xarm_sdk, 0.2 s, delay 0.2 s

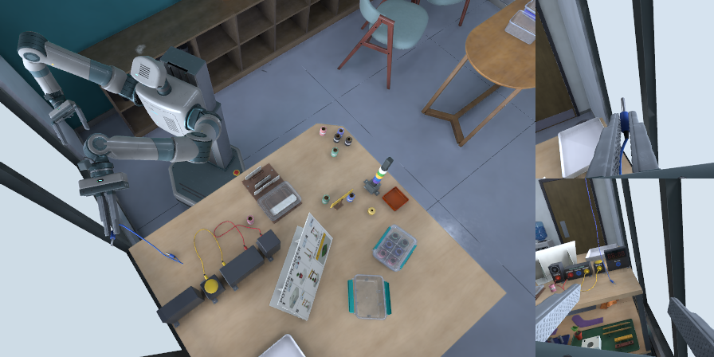R 411 -331 309, 50 84 -21, 78 -54 -33, 128. L 719 393 774, 72 61 -33, 65 -76 0, 13. Base. Camera 739 950 1786, -35 -21 -91, -48 88 -2
right.set_servo_cartesian([411.1, -330.7, 308.8, -122.6, -67.3, -0.1])
right.set_gripper_position(850)
left.set_servo_cartesian([719.4, 392.6, 773.7, 179.3, -70.8, 41.3])
left.set_gripper_position(83)
base.move(0.0, 0.0, 0.0)

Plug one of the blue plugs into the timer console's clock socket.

right.set_servo_cartesian([411.0, -331.7, 308.5, -122.6, -67.3, 0.0])
left.set_servo_cartesian([707.1, 376.9, 755.0, 180.3, -67.8, 44.9])
left.set_gripper_position(0)
base.move(0.0, 0.1, 0.0)
